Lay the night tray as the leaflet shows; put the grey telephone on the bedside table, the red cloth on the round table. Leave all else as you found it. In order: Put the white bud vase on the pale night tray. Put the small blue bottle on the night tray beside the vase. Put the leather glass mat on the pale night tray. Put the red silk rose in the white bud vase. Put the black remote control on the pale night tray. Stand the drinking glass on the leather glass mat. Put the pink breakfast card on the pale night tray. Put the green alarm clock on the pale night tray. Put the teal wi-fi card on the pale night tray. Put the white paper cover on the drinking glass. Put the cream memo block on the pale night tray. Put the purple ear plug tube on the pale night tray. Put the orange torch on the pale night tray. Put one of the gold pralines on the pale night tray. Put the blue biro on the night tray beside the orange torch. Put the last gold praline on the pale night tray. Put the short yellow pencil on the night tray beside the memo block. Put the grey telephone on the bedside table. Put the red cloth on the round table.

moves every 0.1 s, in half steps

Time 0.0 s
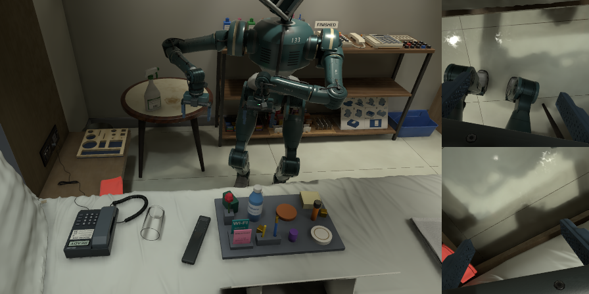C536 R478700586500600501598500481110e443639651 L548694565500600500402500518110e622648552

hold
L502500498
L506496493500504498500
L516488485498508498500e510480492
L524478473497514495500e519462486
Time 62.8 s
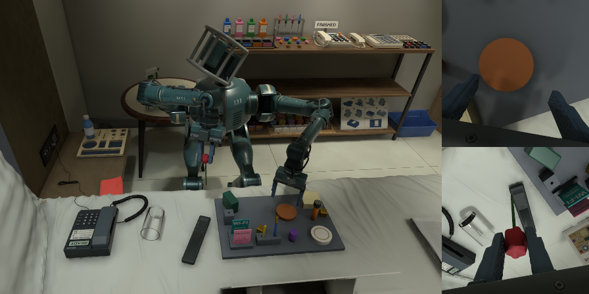C536 R492677474493596473594497467027e434641532 L571723475494599488410500544090e609663546

R422460559502520502500 L507524467498494502500
R421460560502520500500 L503512484498496500500
R421458560502520500500 L501504494
R422458559502520500500e445478555
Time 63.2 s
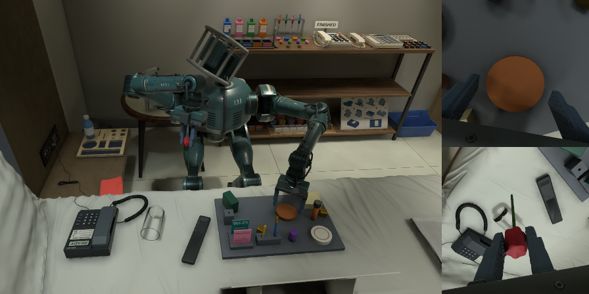C536 R473667488488596474588498452027e420638541 L572728469495599487408500540090e607665543

R422458559502520500500e449472565
R422456559502518500500e452484559
R424458559502518502500e454496549
R429462554502518502500e460502542
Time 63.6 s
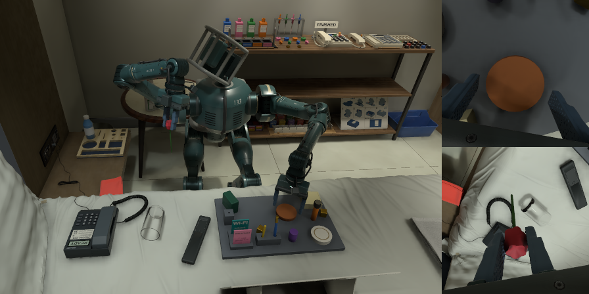C536 R456658500484596477580499441027e409635553 L572727469495599487408500540090e607665543

R438466548502516500500e467500540
R453476535502512500500e478494536
R468484524502508500500e487490530
R485492513
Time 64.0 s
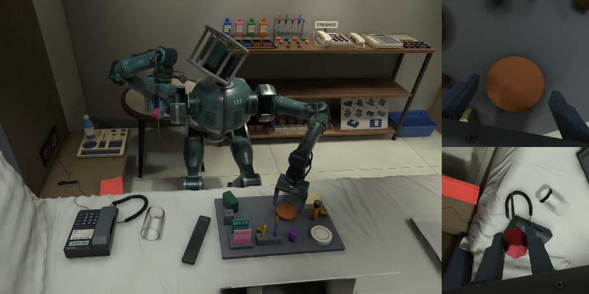C536 R446653507482596479575499434027e403634561 L572727469494599487408500540090e607665543

R495498503500502502500
hold
hold
R500500500 L500506500
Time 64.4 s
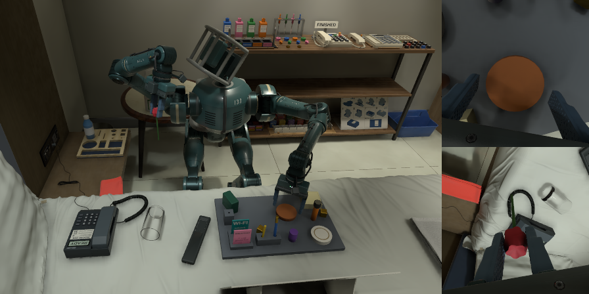C536 R445652508481596479574500433027e403633562 L572727469495599487408500540090e607665543

L498510500498498502500
L498516500
L500516498
L500514498
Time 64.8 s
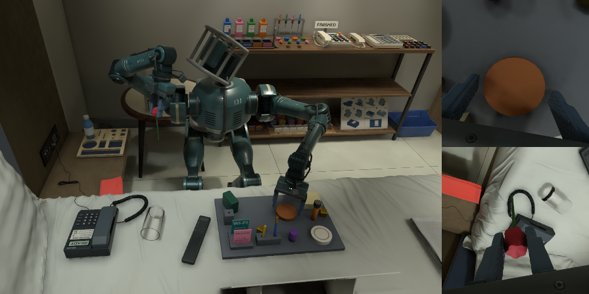C536 R445652508481596479574500433027e403633562 L572730469494599486408500539090e607666543

L500510500
L500506500
hold
hold
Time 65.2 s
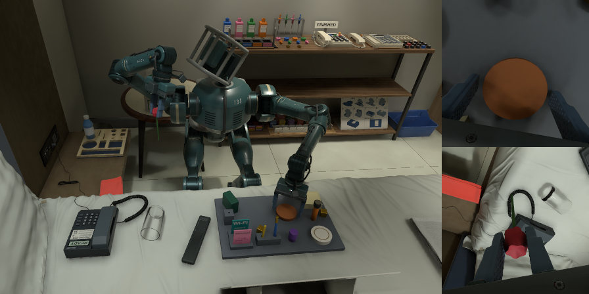C536 R445652508481596479574500433027e403633562 L572732468494599486408500539090e608667543

hold
L500500500500500500497
hold
hold
L500500500500500500497
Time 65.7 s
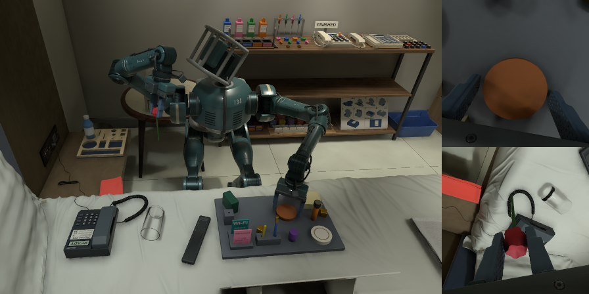C536 R445652508481596479574500433027e403633562 L572732468494599486408500539084e608667543

hold
L500500500500500500497
hold
L500500500500500500497
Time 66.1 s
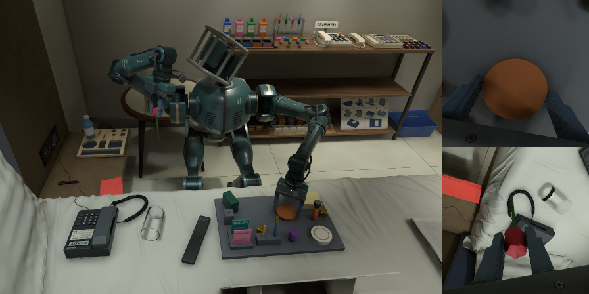C536 R445652508481596479574500433027e403633562 L572732468494599486408500539081e608667543

hold
L500500500500500500497
hold
L500500500500500500497
L500496500500500500497
L500492500500500500497
L500482502500500500497
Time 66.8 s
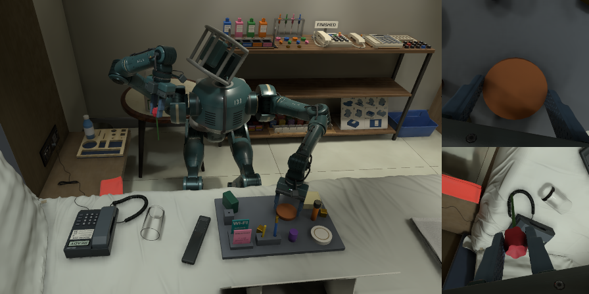C536 R445652508481596479574500433027e403633562 L572731468494599486408500539078e608667543

L498470508500502500497
L493456521500504500497
L489444539500506500497
L485438558500508500497e525460536
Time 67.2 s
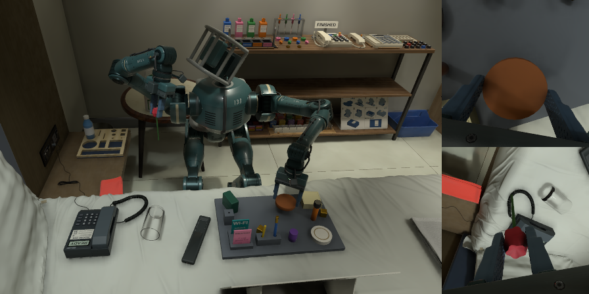C536 R445652508481596479574500433027e403633562 L570721474494599486409500542078e610663546

L479436575500512500497
L477434585502514498497
L477434587502514498497
L477436587502514500497e523468544
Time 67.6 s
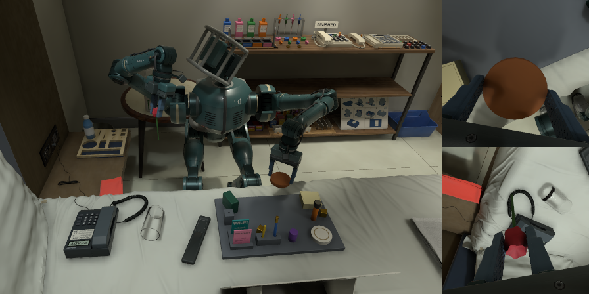C536 R445652508481596479574500433027e403634562 L565707492493599487414501551078e616655556

L476436589502514500500
L477434587502514500500
L475434587502514500500
L475436585502514500500e508474537
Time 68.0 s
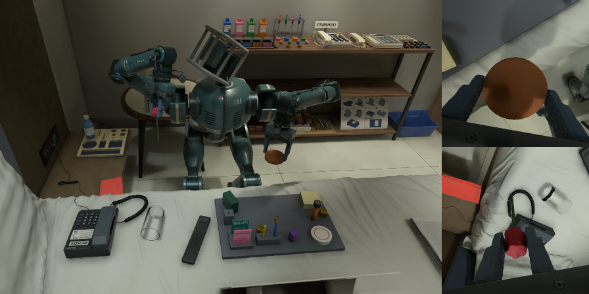C536 R445652508481596479574500433027e403633562 L560693511491599488420500560078e620649565

L479442577502512498500e505474534
L482454562502510498500e503480525
L486466544502508500500
L492480525
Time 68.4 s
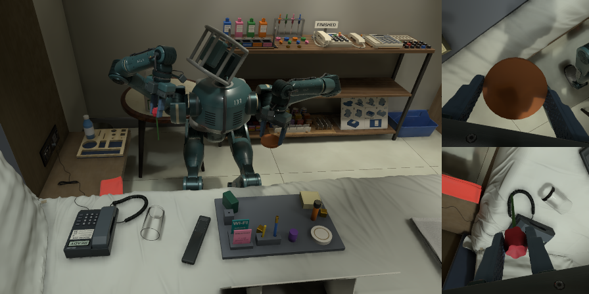C536 R445652508481596479574500433027e403634562 L557684522491599489424500564078e621645571

L498492510500502500497
L500500502500500500497
L500500500500500500497
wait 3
L500500500500500500497 B500500496
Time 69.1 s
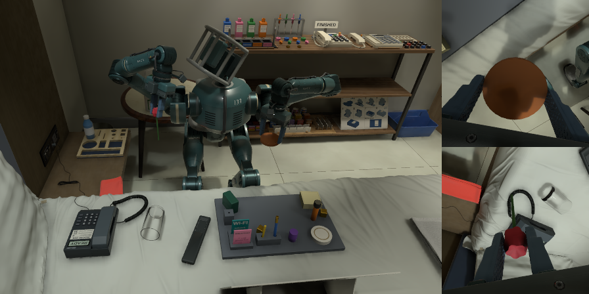C536 R445652508481596479574500433027e403634562 L556683523491599489424500565078e621645571

L500500500500500500497 B500498486
L500500500500500500497 B500497471
L498500500500500500497 B501495456
B501495443
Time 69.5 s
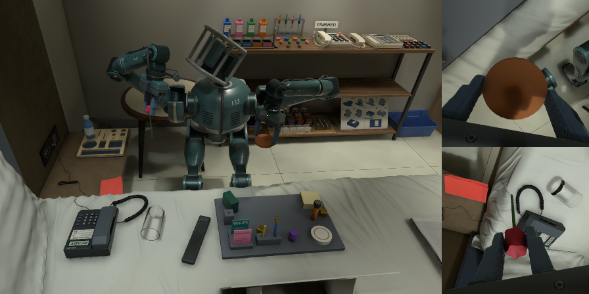C536 R436652513479596481569500427027e398634570 L548683519490599490429500571078e617645562

B501494434
B500493429
B500492427
B500493429
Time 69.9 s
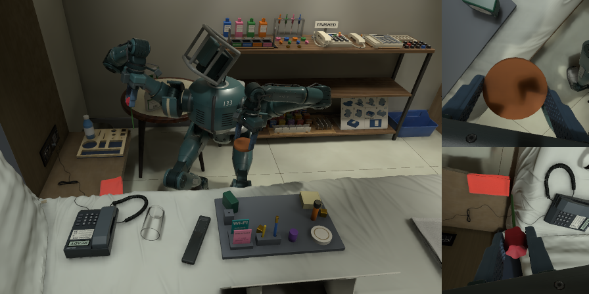C536 R414652529476596485552500415027e389634592 L525683512489599492445500584078e601645540

B501494435
B501494444
B500495457
B500497471
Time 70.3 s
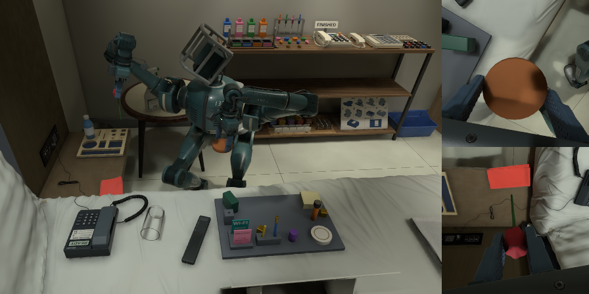C536 R400652544474596489538500408027e385634612 L507683510488599494459500591078e585645525

L502500500500500500497 B500499486
L500500498500500500497 B501500491
L500500500500500502497 B501499483
L500500500500500500497 B502497467
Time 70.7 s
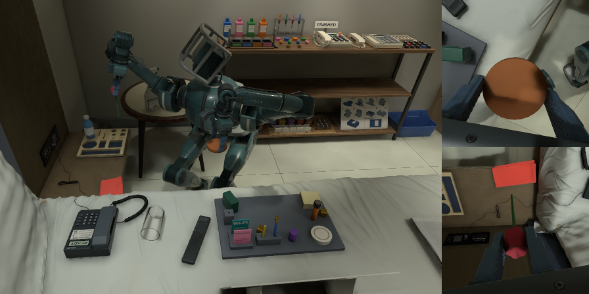C536 R396652550473596491533500405027e385634617 L501684510487599495465500594078e581645521

L500498500500500500497 B502496452
L498498500500500500497 B503495441
B504494432
B504494428
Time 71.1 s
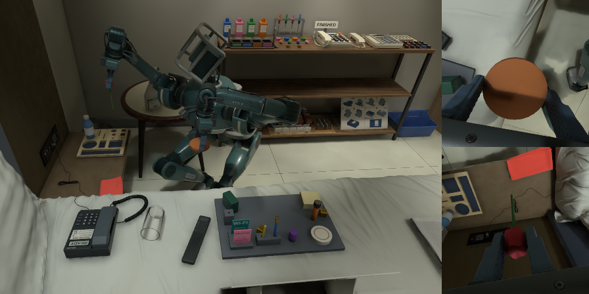C536 R387652565472596495519500402027e385634636 L485683510486599497478500598078e562645508

B504494428
L502500500 B503494431
B503494437
B503495447
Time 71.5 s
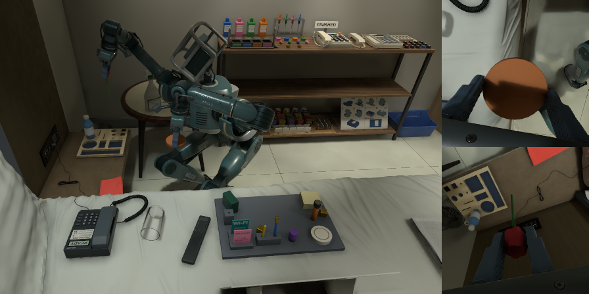C536 R376652590472596501498500400027e389634659 L461683515486599500499500600078e537645497

B502497460
L500500500500500500497 B501498474
L500500500500500500497 B501499488
L500500500500500500497 B501500490
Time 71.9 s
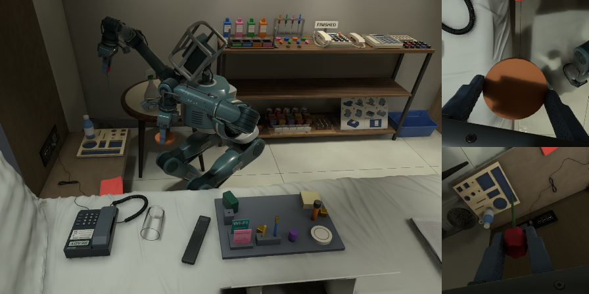C536 R373652603472596503487500401027e393634668 L449683520486599501510500600078e525645494

L500500498500500500497 B502499480
L500498500500500500497 B503498464
L500500502500500500497 B504497449
B505497438
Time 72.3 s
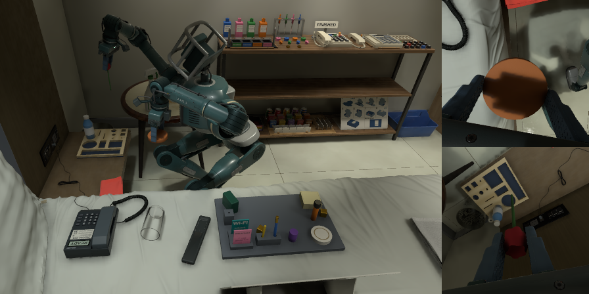C536 R372652612473596506480500402027e397634677 L441683523486599502517500599078e513645492

L500500500 B506497431
B507496427
B506496427
B506496431
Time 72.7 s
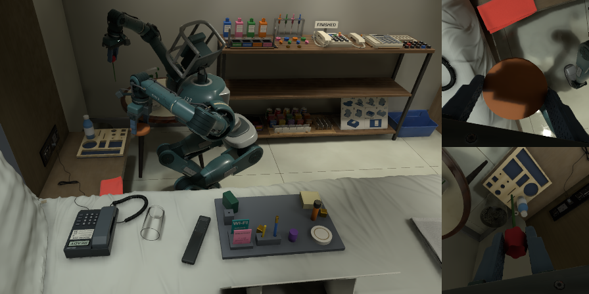C536 R372652639475596512458500409027e410634695 L419684537487599505540500592078e484645490

B505497439
B504498450
B503498463
B502499479
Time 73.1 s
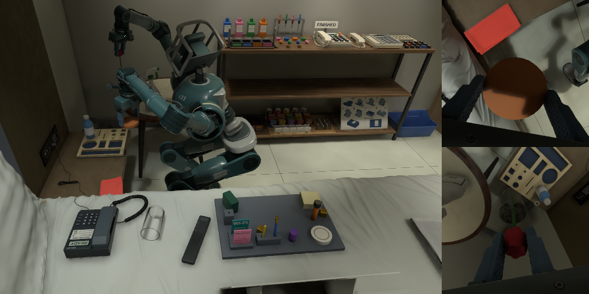C536 R375652657477596516444500417027e422634707 L406683549488599507553500585078e463645492

L500500500500500500497 B501500491
L500500500500500500497 B501500489
L500498500500500500497 B502500475
L500498500500500500497 B504500458
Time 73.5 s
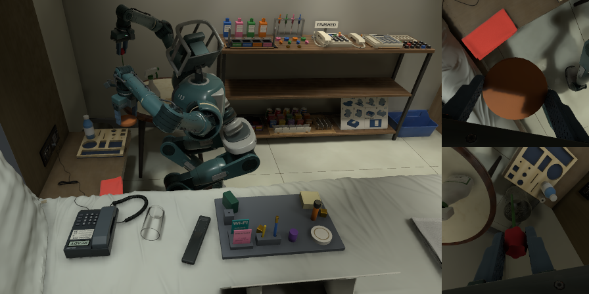C536 R377652662478596517440500420027e426634709 L403683553489599508557500582078e457645493

L500500500 B506500445
B507499436
B507499430
B507499427
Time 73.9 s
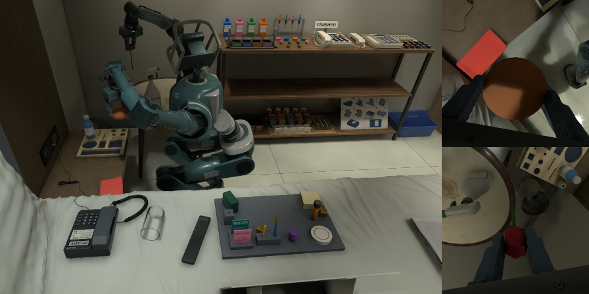C536 R385652681481596521427500432027e442634718 L391684569490599510571500570078e433645500

B507500429
B507500434
B506500442
B504500454
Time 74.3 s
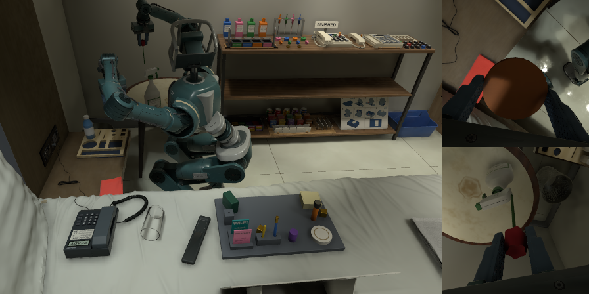C536 R398652699485596524415500448027e461634725 L381684588493599511584500555078e409645513

B503500468
L500498498502500500497 B502500483
L500500500502500500497 B506501495
L500500500500500500497 B516504501
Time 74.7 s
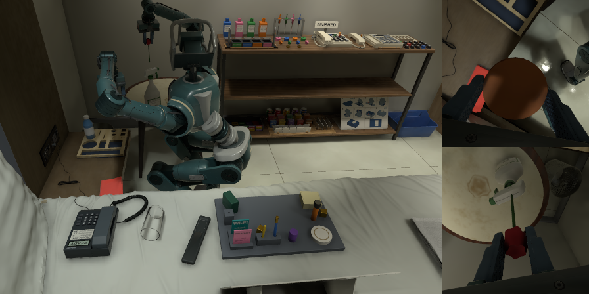C536 R403652704487596525412500453027e467634726 L379683595493599512587500549078e402645517

R498500500 L498500500500500500497 B527506501
L498502500500500500497 B531507500
L500500500 B521505500
hold
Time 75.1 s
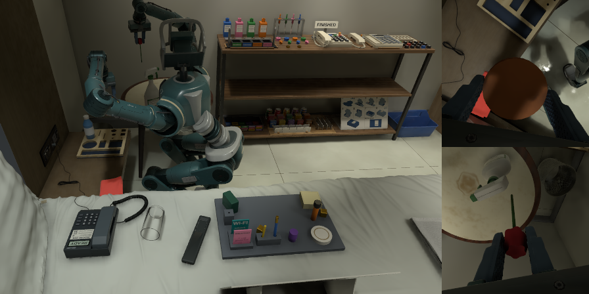C536 R391653704487596525412500453027e455633726 L367684594493599512587500550078e391645517

hold
L502498500500500500497
L500500500500500500497
L500500500500500500497
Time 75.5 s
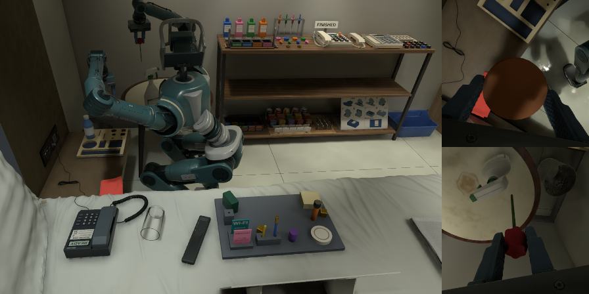C536 R391652704487596525412500453027e456633726 L368683594493599512587500549078e391645517

L500500500500500500497
L500500500500500500497
L500500500500500500497
L500500500500500500497
L500500500500500500497
L495504503500500500497
L490514510500498500497
L477530520500494500497
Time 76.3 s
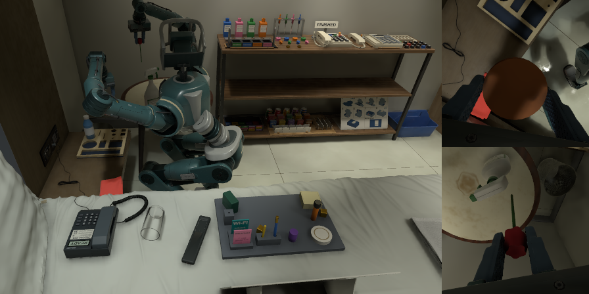C536 R391652704487596525412500453027e456633726 L366686596493599512586500550078e390645518

L465546529500492500497
L456560540500490500497
L449570546500488500497
L445574547500488500497e465512550
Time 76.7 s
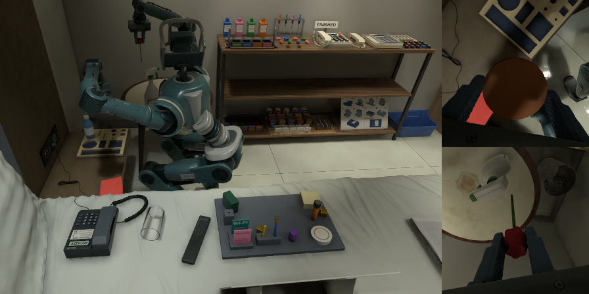C536 R391652704487596525412500453027e456633726 L356699604492599511582500557078e383648525

L445574547502488500497
L445574547502488500497
L444576549500488500500
L444574549500486502500
